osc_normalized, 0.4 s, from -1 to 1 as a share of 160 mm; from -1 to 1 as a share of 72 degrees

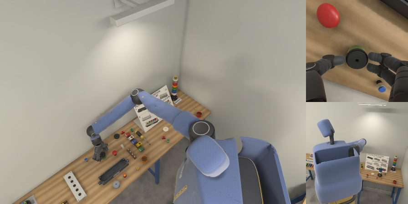R 823 -316 838, 3 1 -100, 23 97 1, 51, tips 0 -39 164, 15 34 161, -15 35 161. Base. Camera 220 346 2386, 14 -65 -75, -98 -19 -1

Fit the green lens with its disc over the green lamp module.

[0.007, -0.006, -0.047, 0.019, -0.188, -0.010, 0.17, 0.000, -0.014, 0.020, 0.000, 0.028, 0.044, 0.000, 0.029, 0.044, 0.000, 0.000, 0.000]
